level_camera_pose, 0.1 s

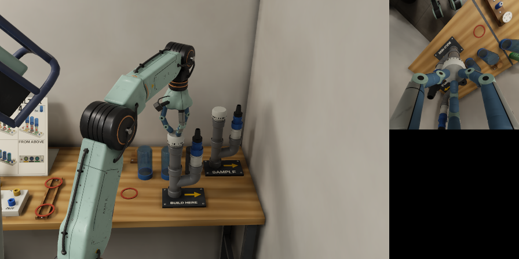R -33 611 1061, -1 100 0, -36 0 93, 19, tips 0 -18 146, 15 9 147, -15 8 146. Base. Camera 896, 2 50 87, 100 -4 0
R492653515499600500464500593019t500500500i500500500m500500500 B500500500

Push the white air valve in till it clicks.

R492656515499600500463500593020t500499501i500501501m499500501
